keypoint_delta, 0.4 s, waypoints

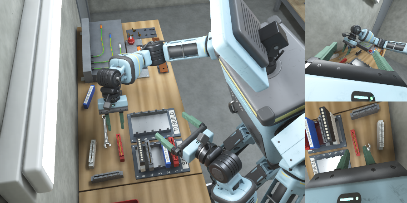R -142 1004 691, 7 90 -42, -98 -1 -18, 40. L 67 802 553, -69 7 72, 72 1 69, 110. Base. Camera 1122, 0 77 63, 100 0 0

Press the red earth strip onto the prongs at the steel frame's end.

R500528487502503511503503507 L500500500 B500500500
